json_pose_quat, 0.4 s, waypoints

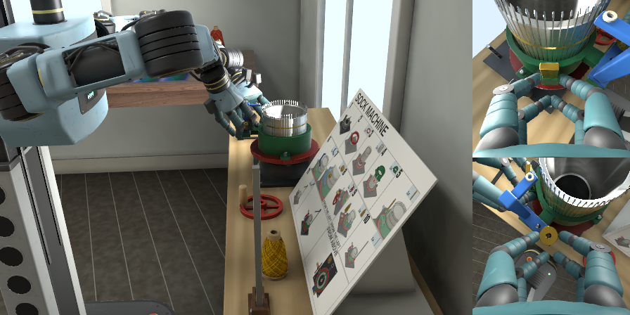R 442 80 896, 34 25 -91, 61 -80 0, 26, tips 18 -24 130, 19 19 129, -19 11 128, -19 -11 128. L 500 189 854, 39 -55 -74, -82 -58 0, 19, tips 18 16 129, 19 -19 131, -19 -5 125, -19 4 125. Base. Camera 446 -1002 1321, -2 91 -42, 100 0 -4
{"right": {"position": [0.442, 0.080, 0.896], "rotation": [0.068, -0.925, -0.312, -0.204], "gripper": 0.026, "thumb": [0.018, -0.024, 0.130], "index": [0.019, 0.019, 0.129], "middle": [-0.019, 0.011, 0.128], "ring": [-0.019, -0.011, 0.128]}, "left": {"position": [0.500, 0.189, 0.854], "rotation": [0.164, 0.829, -0.429, 0.321], "gripper": 0.019, "thumb": [0.018, 0.016, 0.129], "index": [0.019, -0.019, 0.131], "middle": [-0.019, -0.005, 0.125], "ring": [-0.019, 0.004, 0.125]}, "base": [0.000, 0.000, 0.000]}

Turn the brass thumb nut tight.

{"right": {"position": [0.448, 0.076, 0.897], "rotation": [0.111, -0.846, -0.486, -0.190], "gripper": 0.027, "index": [0.019, 0.020, 0.129], "middle": [-0.019, 0.013, 0.128], "ring": [-0.019, -0.013, 0.128]}, "left": {"position": [0.499, 0.189, 0.855], "rotation": [0.166, 0.828, -0.430, 0.321], "gripper": 0.004, "thumb": [0.018, -0.021, 0.105], "index": [0.018, 0.034, 0.078], "middle": [-0.019, 0.033, 0.088], "ring": [-0.019, -0.033, 0.088]}}
